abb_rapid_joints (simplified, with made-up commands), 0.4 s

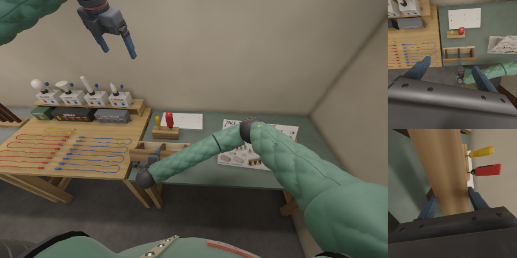R joints 66 1 -116 105 6 -100 27, 574 236 141, 84 1 -53, 53 0 84, 70. L joints 92 60 -64 122 -88 106 45, 658 302 673, 26 0 -97, -26 -96 -7, 100. Torso joints 903. Base. Camera 145 13 861, 67 4 -74, 7 -100 0
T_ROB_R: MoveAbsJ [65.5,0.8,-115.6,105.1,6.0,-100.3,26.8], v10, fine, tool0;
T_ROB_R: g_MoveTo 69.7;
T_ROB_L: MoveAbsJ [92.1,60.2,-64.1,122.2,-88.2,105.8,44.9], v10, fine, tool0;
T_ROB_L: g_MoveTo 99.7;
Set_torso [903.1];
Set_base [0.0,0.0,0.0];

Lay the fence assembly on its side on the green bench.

T_ROB_R: MoveAbsJ [65.1,0.2,-116.8,104.6,3.6,-101.4,27.6], v20, fine, tool0;
T_ROB_R: g_MoveTo 107.7;
T_ROB_L: MoveAbsJ [92.1,60.1,-64.2,121.9,-88.4,105.8,44.8], v10, fine, tool0;
